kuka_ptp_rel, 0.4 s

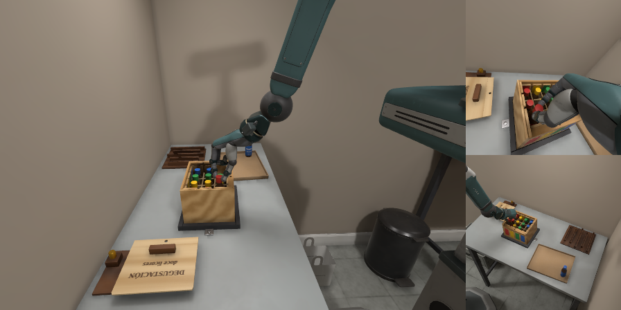R joints -72 52 111 -25 30, 209 546 950, -24 22 -94, 66 75 0, 7, tips 16 31 124, 16 60 126, 7 44 68. Torso joints 810. Base. Camera -320 537 1254, 91 -5 -42, -6 -100 -1

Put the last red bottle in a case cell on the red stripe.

PTP_REL {A1 0.48, A2 5.37, A3 0.17, A4 -9.66, A5 11.57}
GRIP(0.0)
SET_thumb({thumb_x -0.2, thumb_y -2.1, thumb_z 1.5})
SET_index({index_x 0.4, index_y 0.8, index_z 1.3})
